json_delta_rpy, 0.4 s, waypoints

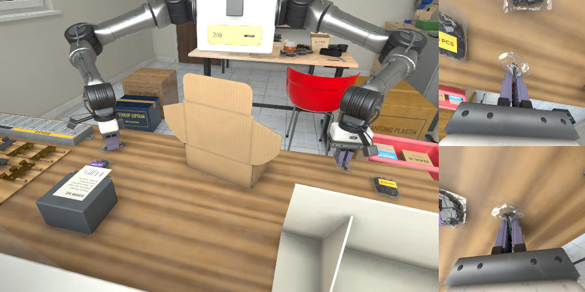R 484 -358 16, 0 0 -100, -80 -60 0, 6. L 506 361 56, 0 0 -100, -2 -100 0, 6. Base. Camera 1151 102 480, -83 -12 -54, -15 99 1

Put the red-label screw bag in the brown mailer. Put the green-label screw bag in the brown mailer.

{"right": {"position": {"x": 0.1, "y": 0.3, "z": 0.1}, "rotation": {"roll": 0.0, "pitch": 0.1, "yaw": 0.0}, "grip": 0.05}, "left": {"position": {"x": 3.8, "y": -36.3, "z": 71.4}, "rotation": {"roll": -0.3, "pitch": 0.0, "yaw": -2.6}, "grip": 0.05}}
